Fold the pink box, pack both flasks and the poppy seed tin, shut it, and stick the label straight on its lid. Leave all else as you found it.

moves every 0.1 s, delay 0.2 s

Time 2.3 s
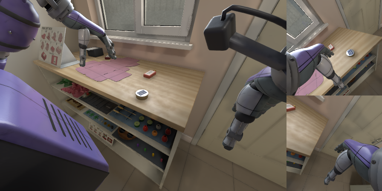C536 R546544283500600500570500572096t515488623i521606624m504606625r487607622e590501221 L459529342500600500430500428096t515512623i521394624m504394625r487393622e396533300 E545536

hold
R500498500 L500499500
R500495500e501502503 L500495500e502499503
R500490500e501501504 L500489499e503495504
R500485500e500496503 L500485499e503490504
R499481499e499492502 L499481500e503487505
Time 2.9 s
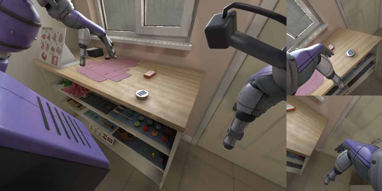C536 R546543283500600500570500572096t515488623i521606624m504606625r487607622e591503222 L459528342500600500430500428096t515512623i521394624m504394625r487393622e397534302 E545536

R499477500e499490502 L499477500e505484506
R500478500e499489502 L500478500e504483505
R501478500e499486501 L500478500e502481502
R500478500e498484500 L501478500e500480501
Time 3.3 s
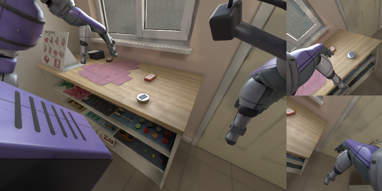C536 R547541284500600500570500572096t515488623i521606624m504606625r487607622e591506224 L460527343500600500430500428096t515512623i521394624m504394625r487393622e400535305 E545536

R500479500e498485500 L500479500501500500500e501481501
R500480500501500499500e498485500 L500480500e500482501
R500481500e498485500 L500480500e500482500
R500480500e498484500 L500480500e500481500
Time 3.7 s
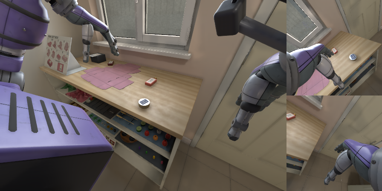C536 R549541286500600500570500572096t515488623i521606624m504606625r487607622e592508226 L462526345500600501430501428096t515512623i521394624m504394625r487393622e401535307 E545536

R500479500e498484500 L500479500e500480500
R500478500e498483499 L500478500e500479500
R500480500e498484499 L500480500e500481500
R500482500e498485499 L500482500500500499500e500483500
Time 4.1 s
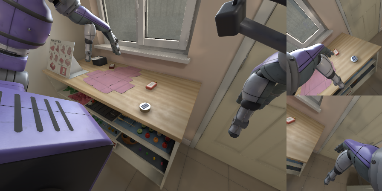C536 R550540287501600501570499572096t515488623i521606624m504606625r487607622e593511227 L463526346500600501430501428096t515512623i521394624m504394625r487393622e403536309 E545536

R500483500e498486499 L500483500e499483499
R500482500e498486499 L500482500e499482499
R500484500e498486499 L500484499e500483500
R500485500e498486499 L500485499e499484499
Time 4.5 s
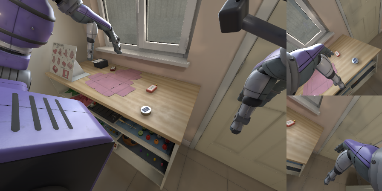C536 R551540289501600501570499572096t515488623i521606624m504606625r487607622e593511228 L464525347501600501430502428096t515512623i521394624m504394625r487393622e404534310 E545536

R500482500e498484498 L499482500e499481499
R499480500e497483498 L499481500e498480498
R499480499e497484498 L500481500e498479498
R500482499e497485497 L500482500e498480498
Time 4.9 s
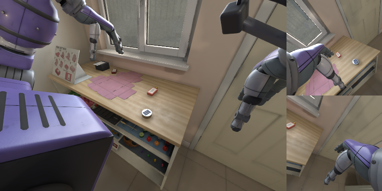C536 R553540290501600501570499572096t515488623i521606624m504606625r487607622e594513229 L466526349501600501430502428096t515512623i521394624m504394625r487393622e405535311 E545536

R500485500e497486497 L500484500e498482498
R500485500e497487497 L500485500e497483497
R500485500e496488496 L500485500e497482497
R500483500e496486496 L500483500e497480497
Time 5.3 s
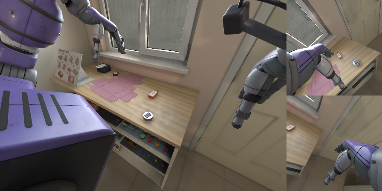C536 R555541292501600501570499572096t515488623i521606624m504606625r487607622e595514230 L468526351501600501430502428096t515512623i521394624m504394625r487393622e406534313 E545536

R500484500e495487495 L500483500e497479497
R500486500e495488494 L501486500e495479495
R501490501e494490493 L501489501500500500500e494480494
R501496501499500501500e496499497 L501496501499500501500e496487496
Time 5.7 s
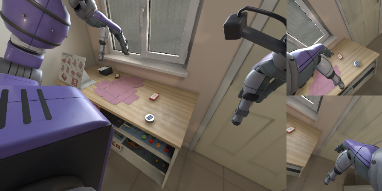C536 R558543296501600501570499572096t515488623i521606624m504606625r487607622e596518232 L471528354501600501430502428096t515512623i521394624m504394625r487393622e409536315 E545536

R501501501e499506501 L501500502
R501503501
L500498500
hold
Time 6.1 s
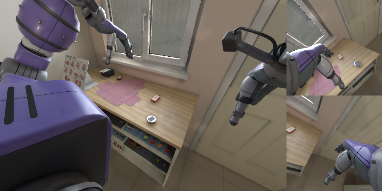C536 R561547299499600499570501572096t515488623i521606624m504606625r487607622e597523233 L474533358500600500430500428096t515512623i521394624m504394625r487393622e410536316 E545536

hold
hold
L500501500
L499505501499499500500
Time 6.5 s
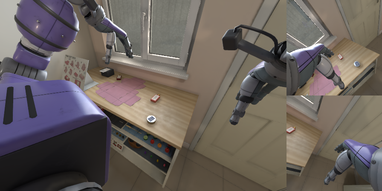C536 R561547299500600500570500572096t515488623i521606624m504606625r487607622e597523233 L474532357500600500430500428096t515512623i521394624m504394625r487393622e410535316 E545536

L499510502499498501500
L500516503498497501500
L503521504497497500500e502514500
L505526504497497500500e504520502
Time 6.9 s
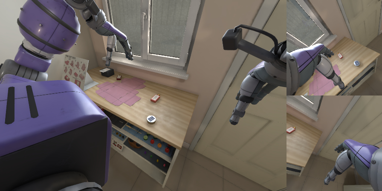C536 R561547299500600500570500572096t515488623i521606624m504606625r487607622e597523233 L474537358499600498432498427096t515512623i521394624m504394625r487393622e409538316 E545536

L508529502497497500500e505522502
L512534500497498500500e507524502
L518536499497499500500e511526504
L525537496497500500500e514527505
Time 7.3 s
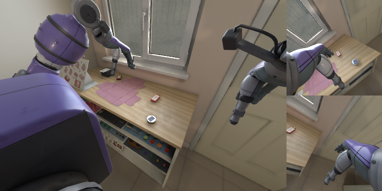C536 R561547299500600500570500572096t515488623i521606624m504606625r487607622e597523233 L478550359499600493435495424096t515512623i521394624m504394625r487393622e412547316 E545536

L531536492497502500500e518526507
L537533488498504500500e522525508
L541529485499505499500e525524509
L545525482500507499500e528521509
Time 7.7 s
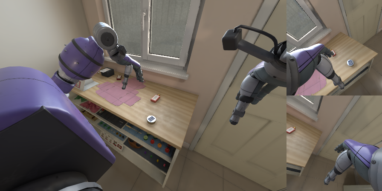C536 R561547299500600500570500572096t515488623i521606624m504606625r487607622e597523233 L491565356499599489433491426096t515512623i521394624m504394625r487393622e419558319 E545536

L548523478501508499500e530519510
L548516475503509499500
L545513473503509499500
L540507474503509498500e528507508
